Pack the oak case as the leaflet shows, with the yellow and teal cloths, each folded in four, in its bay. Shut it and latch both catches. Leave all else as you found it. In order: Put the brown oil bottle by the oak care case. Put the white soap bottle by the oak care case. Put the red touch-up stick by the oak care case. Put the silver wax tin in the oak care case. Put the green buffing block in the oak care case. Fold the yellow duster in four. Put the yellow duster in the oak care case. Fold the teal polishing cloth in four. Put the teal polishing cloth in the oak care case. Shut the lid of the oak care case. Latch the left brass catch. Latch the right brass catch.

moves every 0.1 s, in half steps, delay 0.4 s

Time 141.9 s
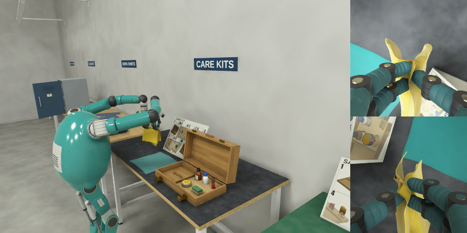C514 R457643716499600505449504414000t500488645i512506646m488504647e457599640 L435642730505600501552496586000t500512646i512495646m488496648e363591757

hold
hold
hold
hold
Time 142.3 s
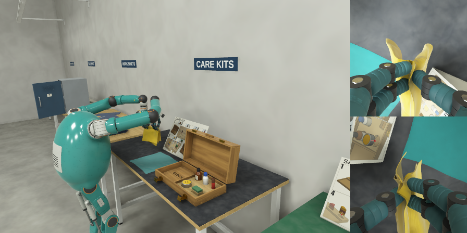C514 R457643716499600505449504414000t500488645i512506646m488504647e457599640 L435642730505600501552496586000t500512646i512495646m488496648e363591757

hold
hold
hold
hold
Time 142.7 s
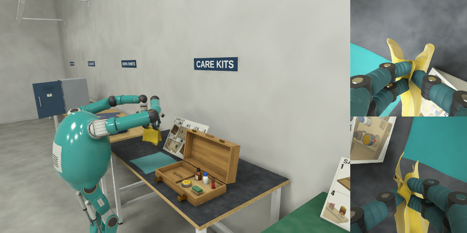C514 R457643716499600505449504414000t500488645i512506646m488504647e457599640 L435642730505600501552496586000t500512646i512495646m488496648e363591757

hold
B500499499
B500496497
B501492493
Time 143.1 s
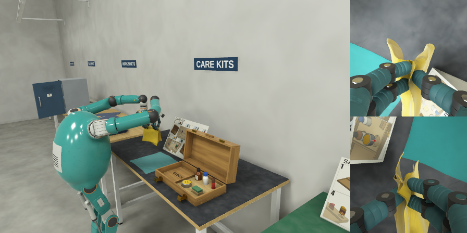C514 R457643716499600505449504414000t500488645i512506646m488504647e457599640 L435642730505600501552496586000t500512646i512495646m488496648e363591757

B501488489
B501484485
B501479481
B501476478
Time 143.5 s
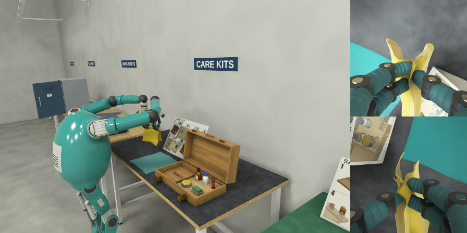C514 R458643715499600505448504414000t500488645i512506646m488504647e458599639 L436642729506600501552496585000t500512646i512495646m488496648e363591757

B501473475
B501470473
B501467471
B501465469
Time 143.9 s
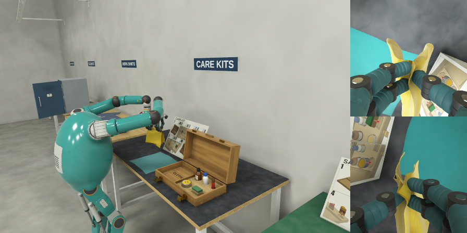C514 R466643703500600505444504417000t500488645i512506646m488504647e461599629 L445642718506600501556496583000t500512646i512495646m488496648e372591751

B501464467
B501463466
B501462465
B501462465
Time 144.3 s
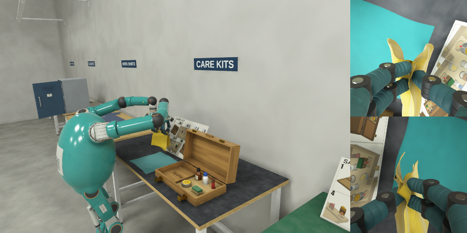C514 R478643682500600505437504422000t500488645i512506646m488504647e467599610 L458642699506600501563496578000t500512646i512495646m488496648e388591738

B501463466
B501464468
R502500501 B501465469
B501467470
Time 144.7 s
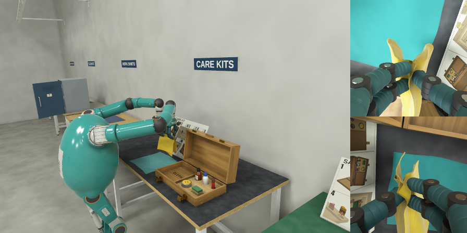C514 R491643655500600505430504429000t500488645i512506646m488504647e472599584 L473642673506600500571496571000t500512646i512495646m488496648e407591720

B501470472
B501473475
B501476479
B501480482
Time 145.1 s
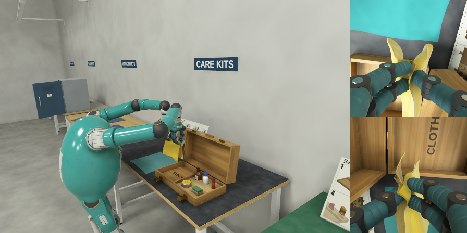C514 R500643628501600505423504436000t500489645i512506646m488504647e475599559 L484642648506600500577496563000t500512646i512495646m488496648e423591701

B501484485
B501488489
B501492493
hold
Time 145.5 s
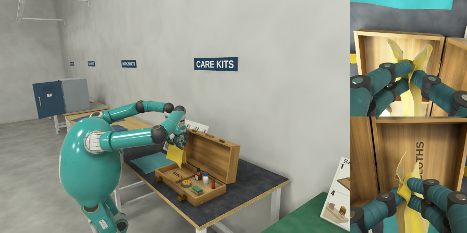C514 R505643610501600505419504441000t500489645i512506646m488504647e475599540 L490642631505600499581496558000t500512646i512495646m488496648e434591685

hold
hold
hold
hold
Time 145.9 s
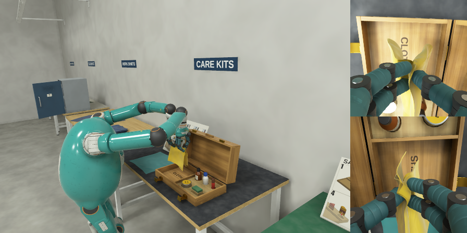C514 R507643599501600505417504444000t500489645i512506646m488504647e474599531 L493642621505600499583496555000t500512646i512495646m488496648e439591677

R501500498500500500500 L501500498500500500500
R500500500
hold
hold
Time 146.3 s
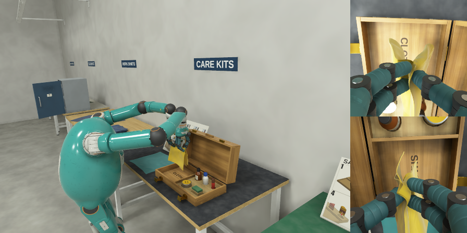C514 R507643600501600505417504444000t500489645i512506646m488504647e474599531 L493642622506600499583496555000t500512646i512495646m488496648e439591677

hold
hold
hold
hold
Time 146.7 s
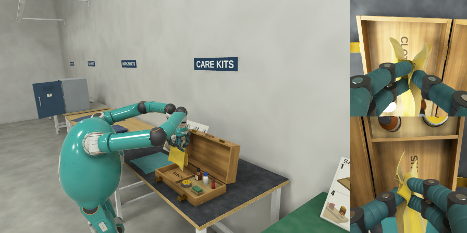C514 R507643600501600505417504444000t500489645i512506646m488504647e474599531 L493642621506600499583496555000t500512646i512495646m488496648e439591677

hold
hold
hold
hold
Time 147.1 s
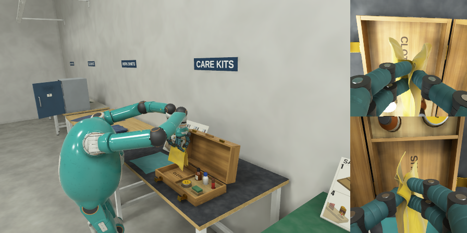C514 R507643600501600505417504444000t500489645i512506646m488504647e474599531 L493642621506600499583496555000t500512646i512495646m488496648e439591677

hold
hold
hold
hold
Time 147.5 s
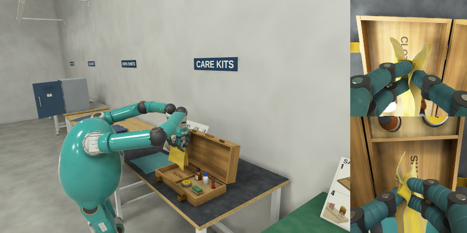C514 R507643600501600505417504444000t500489645i512506646m488504647e474599531 L493642621506600499583496555000t500512646i512495646m488496648e439591677

hold
hold
hold
hold
hold
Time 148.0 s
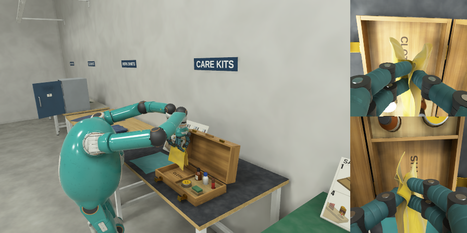C514 R507643600501600505417504444000t500489645i512506646m488504647e474599531 L493642621506600499583496555000t500512646i512495646m488496648e439591677

R521508513 L518508514
R540514526 L539516528
R553522532 L550526535
R553528532 L550532533
R544538527501502496500 L541540528503500497500
R532548519502502494500 L529550520
R516558509504502493500 L513558513504498495500
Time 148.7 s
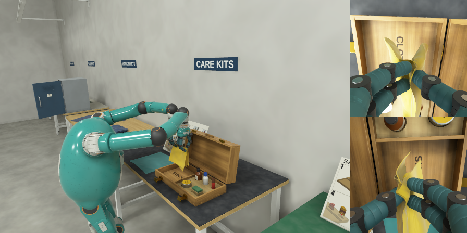C514 R511644602501600505417504444000t500489645i512506646m488504647e475600535 L497643624506600499583496555000t500512646i512495646m488496648e440593676

R506564502504502493500 L501564504504498495500
R490562492504500493500 L487564494506500494500
R478558484504500493500 L475560486506500496500
R471556478504502493500 L466556481504500495500
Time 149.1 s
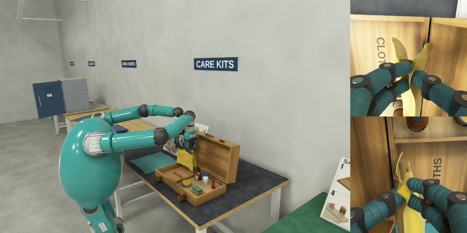C514 R520652608502600506417505444000t500489645i512506646m488504647e477604544 L506651629507600500583494555000t500512646i512495646m488496648e441598673

R466554476504502495500 L463556477504500495500
R464552476504502495500 L461554477504500493500
R464548476506502494500 L459550476504500495500
R463544473506502494500 L459546476504500495500
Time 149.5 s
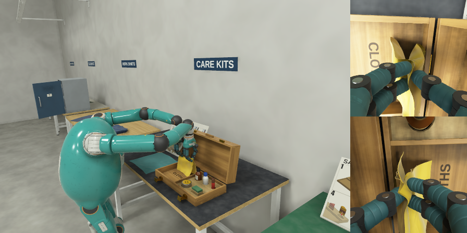C514 R519665607507599509418511444000t500489645i512506646m488504647e476611538 L504664628511599503583489555000t500512646i512495646m488496648e441603676

R463542473504502495500 L459542476504500495500
R464538476504502495500 L459538476504500495500
R464536476504500493500 L459536476504500495500
R466532476504500493500 L461534477504500495500
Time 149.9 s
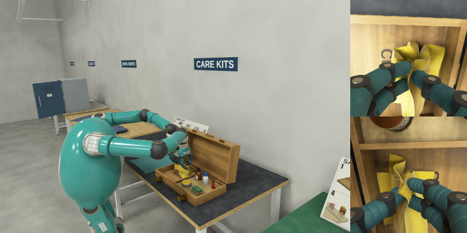C514 R511676602512599512418516445000t500489645i512506646m488504647e474616527 L497675623516599506582484555000t500512646i512495646m488496648e441607678

R471526480504502495500 L466528481506500496500
R483514488 L478516489
R494506494 L490508497
hold
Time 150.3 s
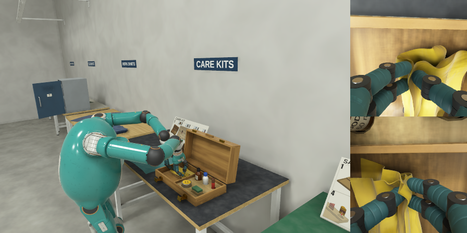C514 R503684596516598515419522445000t500489645i512506646m488504647e471619517 L489683618520598509581478554000t500512646i512495646m488496648e441609677

hold
hold
R502502501 L499502502i500507497
R504500501t500504497i500500498m500498498 L501502504t500494497i500500499m500503497
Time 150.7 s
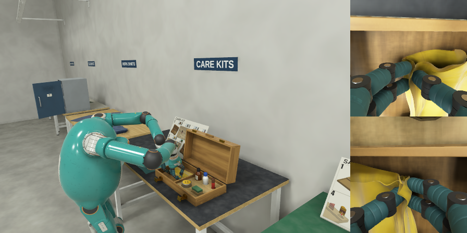C514 R499687594519597516420525446000t500489645i512506646m488504647e469621513 L485686615523597511581475554000t500512646i512495646m488496648e442611675

R505500504t500492500i500512500m500513500 L503500505t500507499i500487500m500488499
R507496504t500483500i500521500m500520499 L503496505t500516499i500478500m500478499
R505478504t500481501i500522501m500523500 L503480503t500518500i500478500m500478499
R503456505t500487500i500514500 L503460503t500513500i500485500m500483499
R506440502499500502500t500495500i500506500m500509500 L502442507499500502500t500505500m500492500
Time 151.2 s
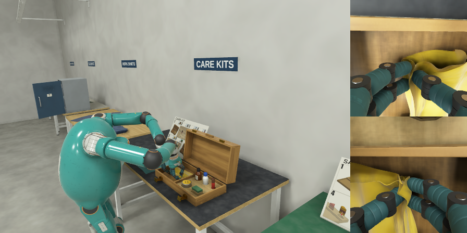C514 R499687594519597516420525446000t500489645i512506646m488504647e469621513 L485686615523597511581475554000t500512646i512495646m488496648e442611675

R511432497496500505500m500503500 L501432511496500505500i500498500
R522420490492500510500 L499422523494500511500
R530410485487500515500 L497414535493500516500
R536404480484500518500 L495408542491500522500
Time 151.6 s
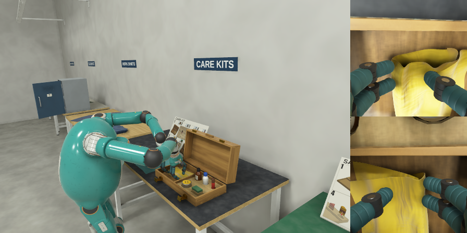C514 R501683594519597516419525446037t500471645i512527647m488525646e469618514 L486682616523597511581475554037t500528645i512474646m488475646e442608676

R536406480482500517500 L494410544491500522500
R529424482485500514500 L495426536492500518500
R521446486490500511500 L496448524493500515500
R511474491 L498474512
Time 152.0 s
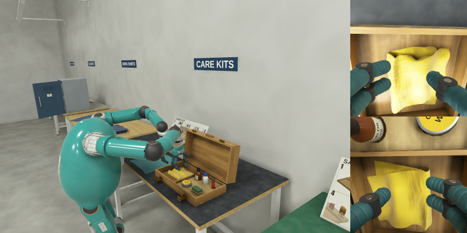C514 R505666592512599511418516445040t500470645i512528646m488528646e471610516 L485665621515599507582483555040t500529645i512472646m488472647e440600682

R503492497497500501500
hold
hold
hold
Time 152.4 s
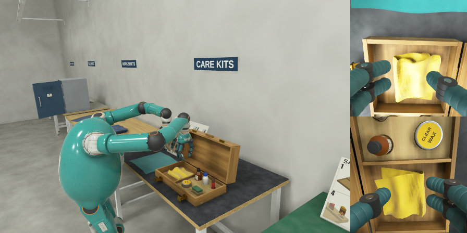C514 R510649588500600501417501444040t500470645i512528646m488528646e473602524 L483649628501600500583499555040t500529645i512472646m488472647e437594687

R481502521500488500500 L499500521501514498500
R457502543500474500500 L498502546503530497500
R433502564501462498500e506494527 L497504568503544497500
R418502578501454498500 L495504578503554497500
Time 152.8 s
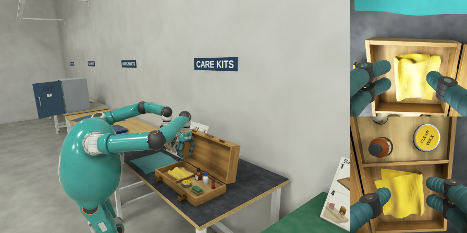C514 R511648587500600500417500444040t500470645i512528646m488528646e473601525 L483648629500600500583500555040t500529645i512472646m488472647e437594688

R411502585500448500500 L496502583506558496500
R411502585499448502500 L496504583506558496500
R411502585499448502500 L496504583508558496500
R409504584500448500500 L496504583507558498500
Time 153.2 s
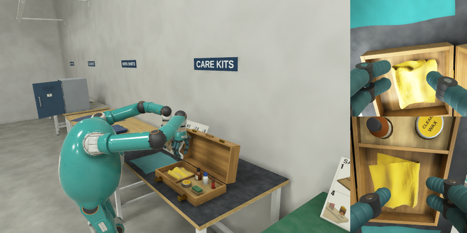C514 R503648595500600500428500431040t500470645i512528646m488528646e474601528 L483648637502600501593498537040t500529645i512472646m488472647e434594694

R409504584502448501500 L496502583507558498500
R409504584502448501500 L494504582509558499500
R411502585500448500500 L495504580509558497500
R411502585500448500500 L497504581509558497500
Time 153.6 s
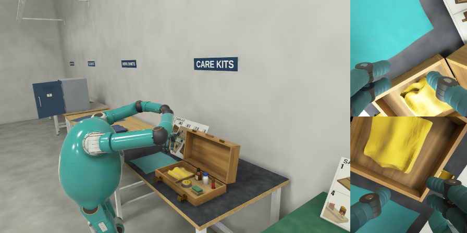C514 R486649612500600500455500411040t500470645i512528646m488528646e476601541 L483649653506600503600494500040t500529645i512472646m488472647e427595707

R411502585499448502500 L496502583511558499500
R411504585501450503500 L495502578511556499500
R412504583502450501500 L498502565508546501500
R418502578503452499500 L497502547506534500500
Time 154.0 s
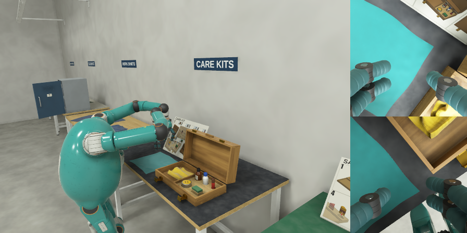C514 R464649633501600500498500400040t500470645i512528646m488528646e475601560 L482650674510599507588494453040t500529645i512472646m488472647e418596718

R433502562500460500500 L498502527504518499500
R452502543500472500500
R476500522502486501500
R494500506
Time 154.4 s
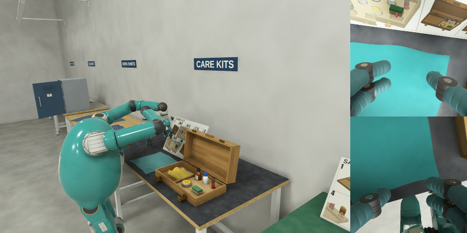C514 R445650652500600500536500407040t500470645i512528646m488528646e469601582 L481650690513599509563498422040t500529645i512472646m488472647e410597725

R500500500
hold
hold
hold
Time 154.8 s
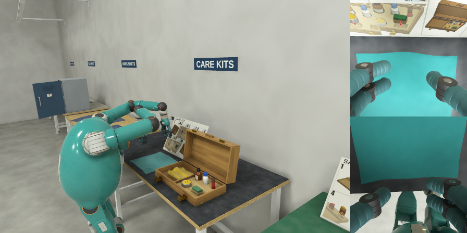C514 R434650662500600500556500417040t500470645i512528646m488528646e462600594 L481650694514599509556500417040t500529645i512472646m488472647e408597726

R497528497 L499528497499500504500
R492560491498500499500 L497558495496500507500
R489588488 L496586494492500512500e511534497
R487598489 L496596494492500512500
R485606487500498500500 L494606492494500513500
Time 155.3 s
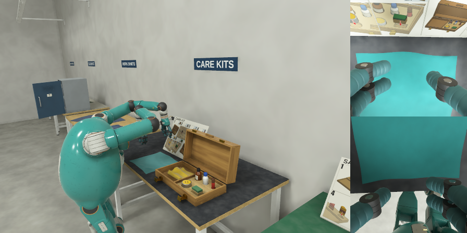C514 R434651662500600501556500417040t500470645i512528646m488528646e462600594 L481651693514599509556500417040t500529645i512472646m488472647e408597726

R485606487 L492604491494500513500
R489596490 L494594494492500510500
R494582494 L497580497
R497560497 L498558499499500502500
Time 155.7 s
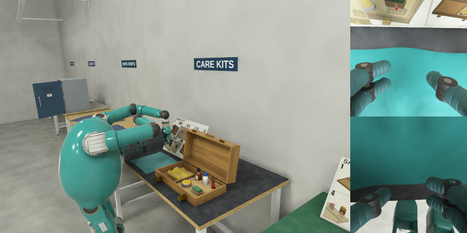C514 R432670660500600499556499417040t500470645i512528646m488528646e463610593 L480670692505600505556501417040t500529645i512472646m488472647e411604725

R498540499 L501538498
R500518500 L500516500
R501506498498500499500
R501506498498500499500 L500504500
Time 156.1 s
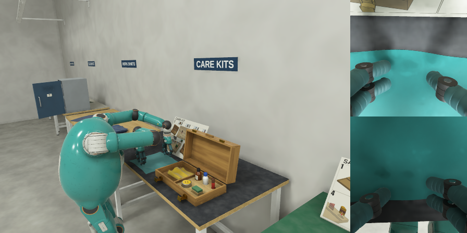C514 R430690658500600499557499417040t500470645i512528646m488528646e462621592 L479689691499600501556501417040t500529645i512472646m488472647e413615723

hold
Rt500503500i500496500m500497500 Lt500496500i500503501m500504500
Rt500504500m500496500 L500504500t500495500i500504500m500505500
Ri500496500 L500506500
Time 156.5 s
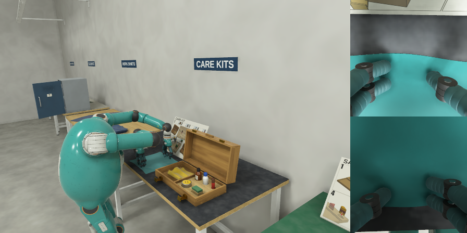C514 R430693658501600499557499418040t500471645i512528646m488528646e462623593 L479692691499600501556502417040t500529645i512472646m488472647e414618723

R503504499t500504500i500496500m500496500 Lt500495500i500504500m500505500
Rt500504500i500496500m500496500 L499504502t500495500i500504500m500505500
Ri500496501m500496501
Rt500504501i500496501 Lt500495500i500504500m500505500
Ri500496501m500496501 Lt500495500i500504501m500505500
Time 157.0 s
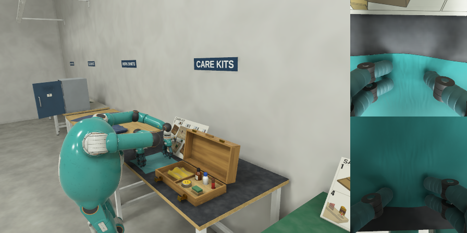C514 R429693658501600499557499418035t500473645i512525646m488526646e462623593 L479692691499600501556502417034t500526645i512474646m488475646e414618723

Rt500504500i500495500m500495500
Rt500505500i500494500m500495500 Lt500495500i500504500m500505500
R500506500t500505500i500494500m500495500 Lt500495500i500504500m500505500
Rt500504500i500495500m500495500 Li500504500
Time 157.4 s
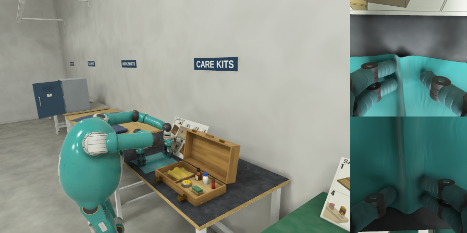C514 R430693658501600499557499418028t500477645i512521646m488522646e462623593 L479692691499600501556502417026t500522645i512478646m488479646e414618723

Rt500504500i500495500m500496500 Lt500495500i500504500m500505500
Rt500504500i500495500m500496500 Lt500495500i500503501m500505500
Ri500495500m500496500 Li500503501
Rt500504500i500495500m500496500 Lt500495500i500504501m500505500
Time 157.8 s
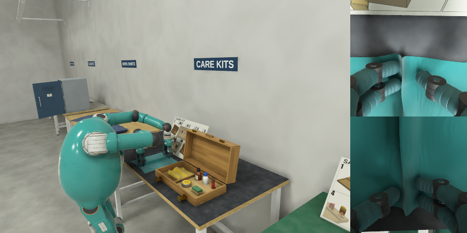C514 R430693658501600499557499418017t500482645i512515647m488517646e462623593 L479692691499600501556502417015t500516645i512483646m488485646e414618723

Ri500495500m500496500 Lt500495500i500505500m500505500
Rt500504500i500495500m500496500 Lt500494500i500505500m500505500
R501504498i500495500m500496501 L500504500t500494500i500505500m500506500
R501502498t500502501i500495500m500496501 L499504502t500493499i500505500m500507499
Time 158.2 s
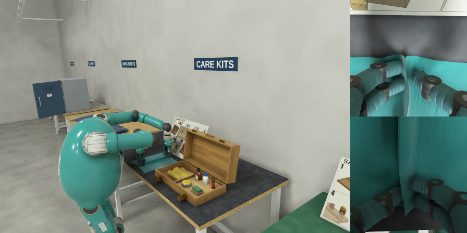C514 R430693658501600499557499418007t500487645i512510646m488512646e462623593 L479692691499600501556502417007t500512646i512487646m488489647e414618723

Rt500499500i500494500m500495500 L499502502t500498499i500506500m500502499
R500502500m500494499 L499502502i500507499
R500500500t500502499i500497499m500498499 L499500502i500508499
R500498500t500508497i500495497m500496498 L500498500t500494498i500504498m500505498
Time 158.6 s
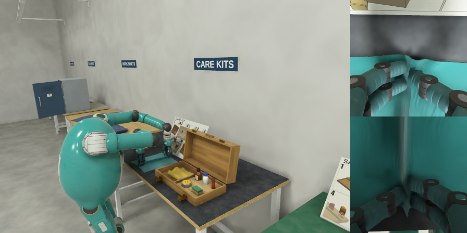C514 R430693658501600499557499418001t500488645i512506647m488508646e462623593 L479692691499600501556501417001t500509647i512490647m488491648e414618723

R500494500t500512496i500493496m500494497 L500494500t500490496i500506497m500508497
R500486500t500514495i500490495m500492496 L502486501t500486494i500508495m500511496
R498482499i500490495 L502482501t500486493i500510495m500511495
R498480499 L500480500t500487494
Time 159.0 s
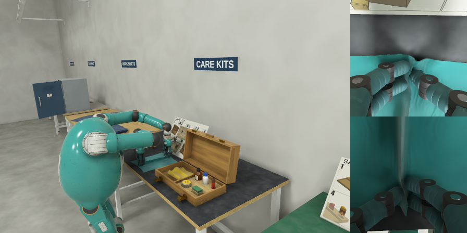C514 R430693658501600499556499417001t500486646i512504648m488504647e462623593 L479692691499600501556502417000t500510647i512493648m488492648e414617723

R500482500 L499482502
R500490500 Lm500510496
L500498500
hold
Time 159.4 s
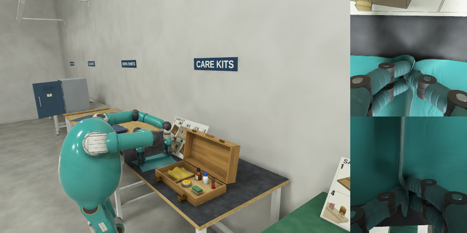C514 R430690658501600499557498418000t500489646i512504648m488505647e462622593 L479689691499600501556502417000t500507646i512494647m488493647e414616723

hold
hold
R506484489 L508486490501500496500
R516466478 L516468478504500495500
R523452468 L523450468504500493500
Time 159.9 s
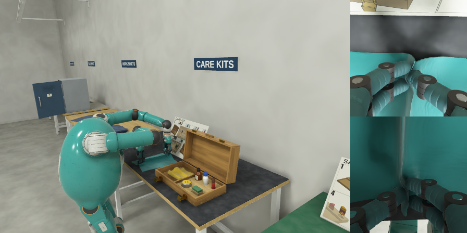C514 R430687658501600499557498418000t500489646i512505648m488505647e462620593 L479686691499600501556502417000t500507646i512494647m488493647e413615723

R525446462 L527446463505500491500
R525442462 L527442463505500491500
R525442462501500503500 L525442462505500491500
R527444463 L524442464505500491500
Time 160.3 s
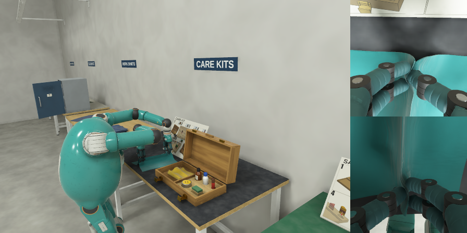C514 R432682655501600499557499418000t500489646i512505648m488505647e464618590 L481681688502600503556501417000t500507646i512494647m488493647e414613723

R527446463 L526444464505500491500
R521454469 L523454470504500493500
R516466478 L518466478504500495500
R508482490 L509482490
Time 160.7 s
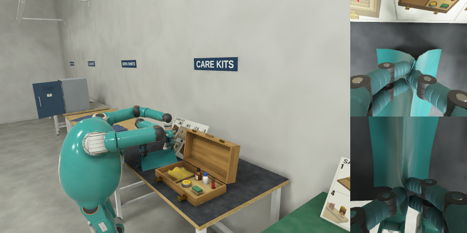C514 R438670646500600500556500417000t500489646i512505648m488505647e469611581 L486669679509599506556500417000t500507646i512494647m488493647e419607718

R501494496
L500502500
L500502500501500498500
hold
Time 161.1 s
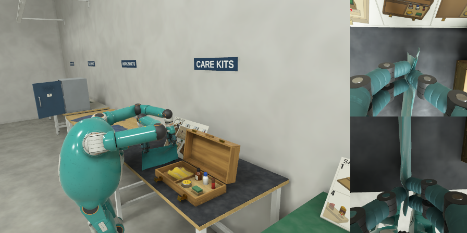C514 R442661640500600500556500417000t500489646i512505648m488505647e472606573 L490659673513599509556500417000t500507646i512494647m488494647e423603714

hold
hold
hold
hold
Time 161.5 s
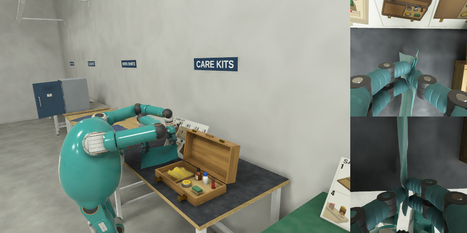C514 R442660640500600500557500418000t500489646i512505648m488505647e473605573 L491659673514599510556500417000t500507646i512494647m488494647e423602713

hold
hold
hold
hold
